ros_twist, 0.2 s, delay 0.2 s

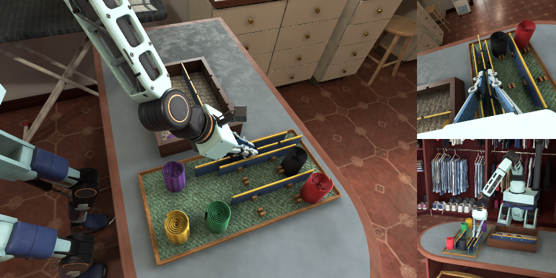R 689 -83 66, 68 11 -73, 16 -99 0, 10. Base. Camera 507 -398 567, 14 58 -80, 98 -19 3

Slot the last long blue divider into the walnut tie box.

twist: {linear: {x: 0.002, y: 0.002, z: 0.001}, angular: {x: 0.00, y: 0.03, z: 0.01}}
gripper: {position: 0.000}
cmd_vel: {linear: {x: 0.000, y: 0.000}, angular: {z: 0.00}}
